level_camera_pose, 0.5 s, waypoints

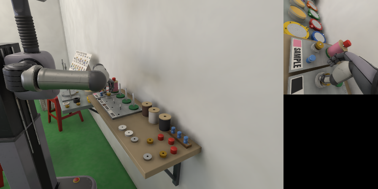R -224 416 1071, 0 100 0, 39 0 92, 39, tips 16 11 105, 20 62 105, 5 62 105, -8 34 55. Base. Camera 462, 0 38 93, 100 1 0
R444604518500600500539500592039t500500500i500500500m500500500r500500500 B500500500

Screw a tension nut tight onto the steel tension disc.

R450604518500600500539500592028t497511499
